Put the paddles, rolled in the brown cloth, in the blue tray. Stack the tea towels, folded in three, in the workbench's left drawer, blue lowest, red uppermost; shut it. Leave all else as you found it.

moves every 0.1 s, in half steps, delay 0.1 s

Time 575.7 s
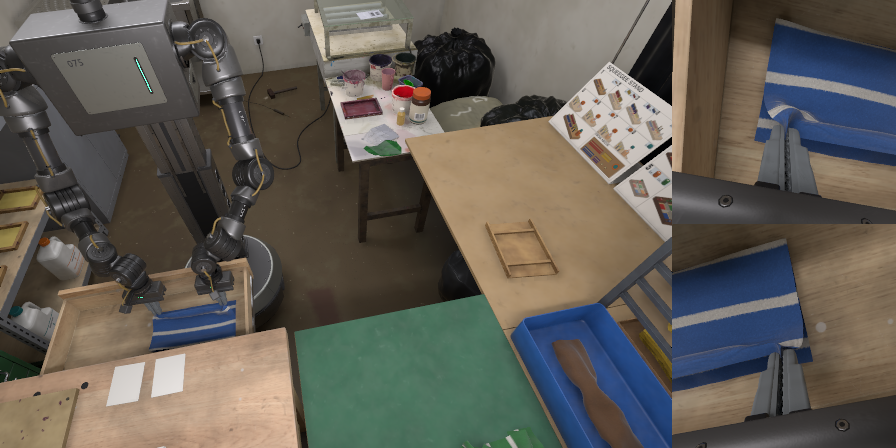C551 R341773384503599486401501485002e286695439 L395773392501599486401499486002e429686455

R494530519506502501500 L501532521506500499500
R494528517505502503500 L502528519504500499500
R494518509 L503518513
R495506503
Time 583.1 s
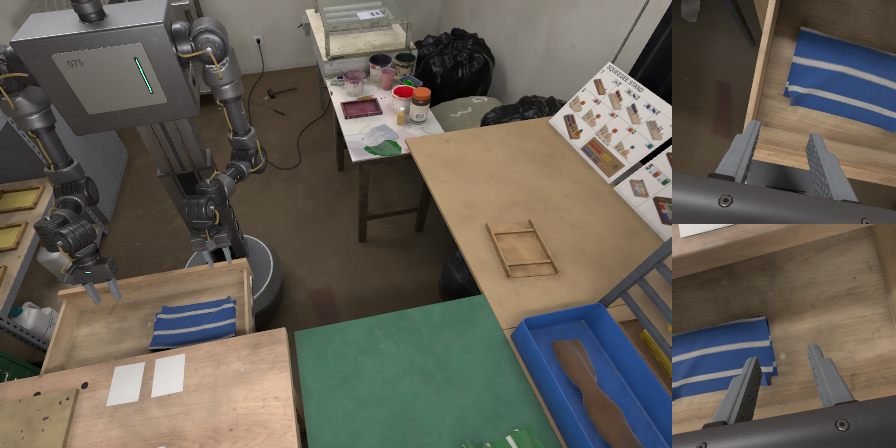C551 R325731374507592462402500482046e283699454 L400736407504598480402500481046e418700490

hold
hold
hold
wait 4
B500500502
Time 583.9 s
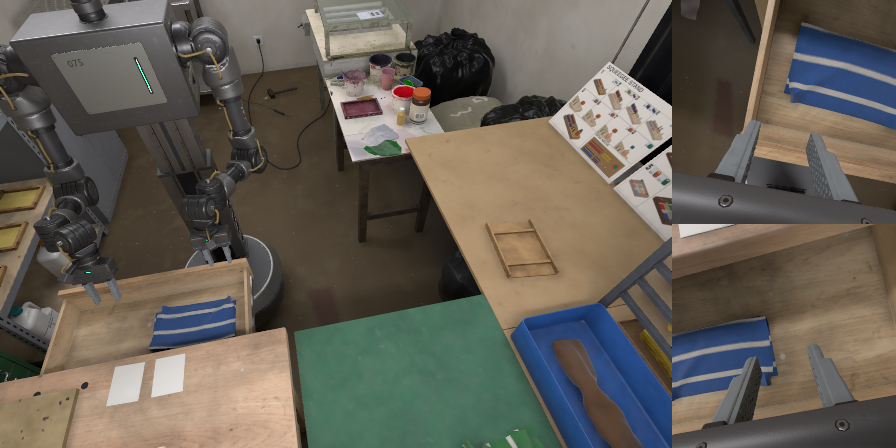C551 R325731374507592462402500482046e283699454 L400736408504598480402500482046e418700491

B500500507
B500500515
B500500523
R502500500 L502500500 B500500532
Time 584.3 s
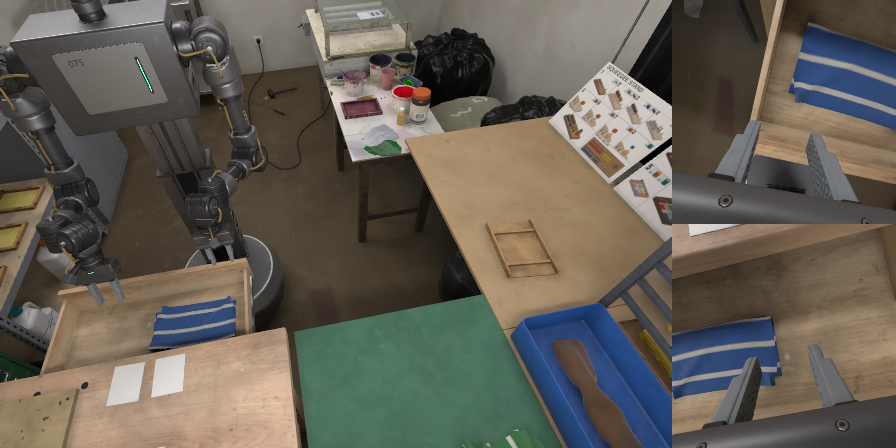C551 R330731373509592462402500478046e285699451 L403736410505598480403500478046e419700494

B500500539
R502500501500498500500 L502500501 B500500546
L501500503 B500500551
R502500501 L501500503 B500500558
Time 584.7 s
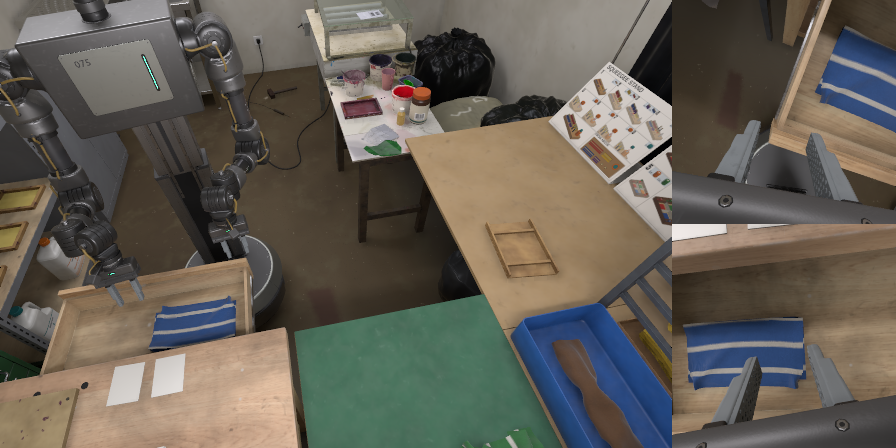C551 R345732372513592463406500466046e291699446 L414736417507598481406500467046e420700501

B500500563
B500500568
B500500572
R500498500 B500500577
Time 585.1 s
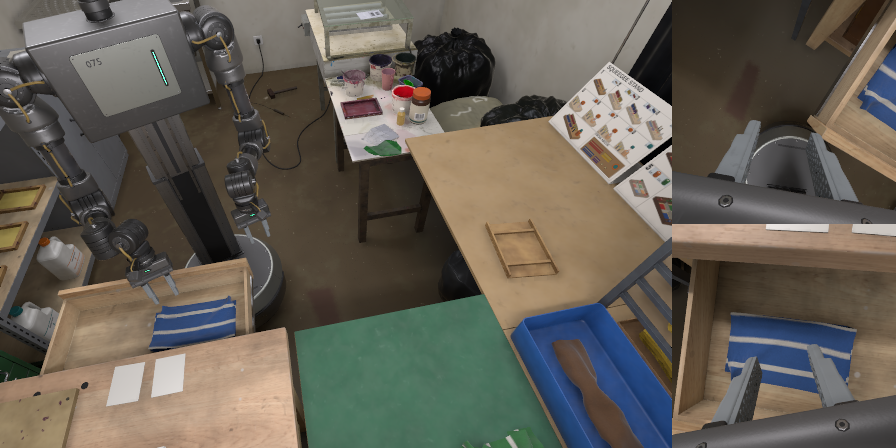C551 R375732376521592467416500446046e307699435 L432736436511598483416500446046e418700521

B500500578
B500500582
B500500583
R501500501 B500500582
